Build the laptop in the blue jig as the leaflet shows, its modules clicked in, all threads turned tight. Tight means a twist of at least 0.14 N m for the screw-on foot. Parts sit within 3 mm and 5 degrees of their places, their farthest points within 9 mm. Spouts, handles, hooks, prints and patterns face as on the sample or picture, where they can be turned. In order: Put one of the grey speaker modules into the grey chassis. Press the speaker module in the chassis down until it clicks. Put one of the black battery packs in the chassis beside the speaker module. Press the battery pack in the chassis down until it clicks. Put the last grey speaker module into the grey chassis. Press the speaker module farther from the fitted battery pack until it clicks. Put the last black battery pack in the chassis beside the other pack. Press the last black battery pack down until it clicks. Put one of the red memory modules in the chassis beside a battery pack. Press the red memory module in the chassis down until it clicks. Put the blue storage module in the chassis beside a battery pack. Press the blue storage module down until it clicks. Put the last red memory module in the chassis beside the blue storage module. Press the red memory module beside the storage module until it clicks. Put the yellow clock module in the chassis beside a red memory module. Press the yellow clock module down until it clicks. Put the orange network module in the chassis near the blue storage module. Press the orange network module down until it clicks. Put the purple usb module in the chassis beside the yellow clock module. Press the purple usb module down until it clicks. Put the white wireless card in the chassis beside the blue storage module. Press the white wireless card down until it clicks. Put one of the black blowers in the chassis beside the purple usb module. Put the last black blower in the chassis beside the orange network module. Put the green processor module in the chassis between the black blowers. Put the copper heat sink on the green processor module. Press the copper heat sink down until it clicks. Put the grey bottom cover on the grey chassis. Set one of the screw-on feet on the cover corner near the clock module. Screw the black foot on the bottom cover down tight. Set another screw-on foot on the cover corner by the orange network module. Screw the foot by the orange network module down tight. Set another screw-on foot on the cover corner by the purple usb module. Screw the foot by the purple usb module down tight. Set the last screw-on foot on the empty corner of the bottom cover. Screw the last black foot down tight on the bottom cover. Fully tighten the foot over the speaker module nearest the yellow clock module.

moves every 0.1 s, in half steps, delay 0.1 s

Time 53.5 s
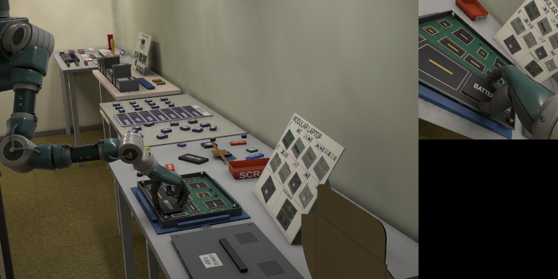C517 R463677658500600501594500534052t515511625i523578625m506577625r490543556l478542551e359631647

Rt500498500i500502500m500502500
Rt500498500i500503500m500503500
Rt500496500i500504500m500505501
Rt500495500m500505501
Rm500505501
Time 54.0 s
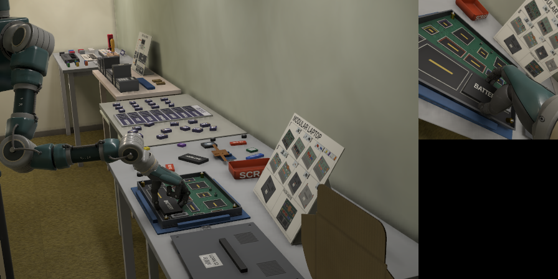C517 R463677658500600500594500534056t515509625i523582625m506580625r490543556l478542551e359631647

Rt500495500
Rt500495500m500504501
Rt501494499m500504500
R496498502
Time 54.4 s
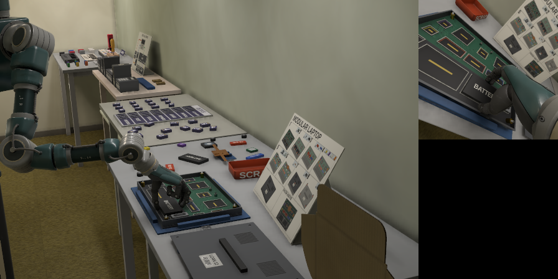C517 R464677658500600500594499534059t515508625i523583625m506583625r490543556l478542551e359631647

R496492502t501494499
R497484500t500494500
R498480499t500495500m500498500
R502482501m500497500
